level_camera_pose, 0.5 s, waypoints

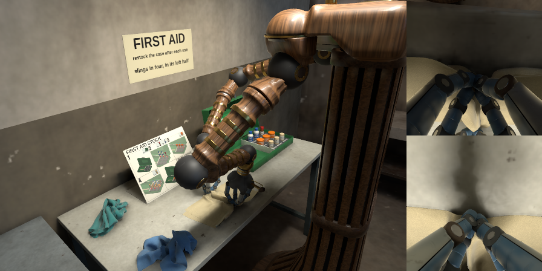R -21 845 1235, 0 100 1, 99 -1 11, 6, tips 0 -7 182, 3 6 181, 0 19 175, -10 3 181. L 120 840 1121, -16 98 13, 10 15 -98, 1, tips 0 8 179, 11 1 180, 0 -13 178, -16 -2 179. Base. Camera 1678, -2 40 92, 100 5 0
R495711559500600501599499511006t500500500i500500500m500500500r500500500 L530710530484598513510515402001t500500500i500500500m500500500r500500500 B500500500

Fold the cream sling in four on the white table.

R495711559500600501599500511065t500458499i553496499m501534504r455497499 L530710530484598513510515402000t500475483i463498472m500531477r534502475
